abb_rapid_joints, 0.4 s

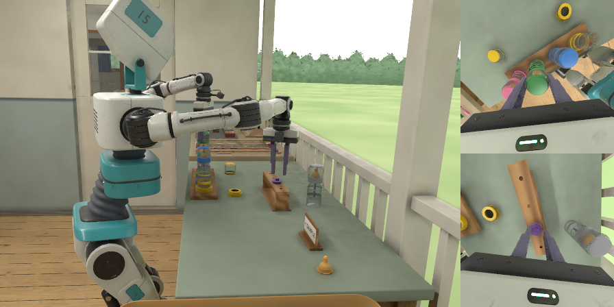R joints 99 20 -96 61 -81 92 -7, 584 -146 125, 0 0 -100, 74 -67 0, 34. L joints 109 51 -88 111 108 -102 21, 403 218 204, 0 0 -100, -66 -75 0, 57. Torso joints 326. Base. Camera -151 -1328 493, 40 89 -21, 92 -40 2
T_ROB_R: MoveAbsJ [99.2,19.8,-95.9,61.0,-81.1,91.8,-6.8], vmax, fine, tool0;
T_ROB_R: g_MoveTo 34.2;
T_ROB_L: MoveAbsJ [109.2,50.7,-87.5,110.8,107.9,-101.7,20.7], vmax, fine, tool0;
T_ROB_L: g_MoveTo 56.6;
Set_torso [326.4];
Set_base [0.0,0.0,0.0];

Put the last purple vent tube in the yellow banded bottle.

T_ROB_R: MoveAbsJ [98.4,20.0,-96.2,62.0,-81.5,90.9,-6.0], vmax, fine, tool0;
T_ROB_L: MoveAbsJ [107.7,51.2,-88.0,111.6,106.4,-100.4,20.6], vmax, fine, tool0;
T_ROB_L: g_MoveTo 46.6;
